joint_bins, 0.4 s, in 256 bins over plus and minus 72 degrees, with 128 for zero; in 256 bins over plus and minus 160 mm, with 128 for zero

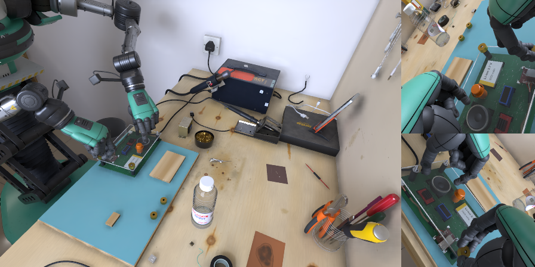R joints 37 30 -40 113 30 -78 20, 501 -65 63, 0 -1 -100, 88 47 0, 8, tips 13 34 124, 24 56 125, 6 58 125, -10 43 56, -22 42 51. L joints 82 42 -88 100 58 -52 33, 548 65 62, -3 1 -100, -84 54 3, 32, tips 15 -14 125, 15 -78 126, 6 -43 74, -10 -40 66, -22 -39 60. Torso joints 217. Base. Camera 926 -399 558, -27 72 -64, 91 41 7

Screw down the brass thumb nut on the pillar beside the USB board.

128 128 128 128 128 128 128 33 120 111 134 130 135 130 128 136 131 128 128 128 128 128 128 128 128 128 128 128 128 128 87 128 128 128 128 128 128 128 128 128 128 128 128 128 128 128 128 128 128 128
